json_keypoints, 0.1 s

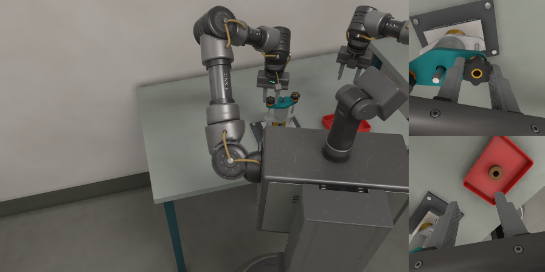R 600 -143 232, 0 0 -100, -30 -95 0, 46. L 494 143 195, 0 0 -100, 8 100 0, 32. Base. Camera -578 223 1172, 66 11 -74, 12 -99 -4
{"right": {"points": [599.9, -142.9, 352.0, 609.9, -111.8, 232.0, 590.0, -174.3, 232.0]}, "left": {"points": [494.3, 142.6, 314.8, 496.3, 168.2, 194.7, 492.4, 116.8, 194.8]}, "base": [0.0, 0.0, 0.000]}

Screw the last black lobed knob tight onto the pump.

{"right": {"points": [600.0, -142.8, 351.9, 610.0, -111.8, 231.9, 590.1, -174.2, 232.0]}, "left": {"points": [494.6, 142.6, 314.6, 506.9, 160.5, 194.6, 482.2, 124.6, 194.6]}}
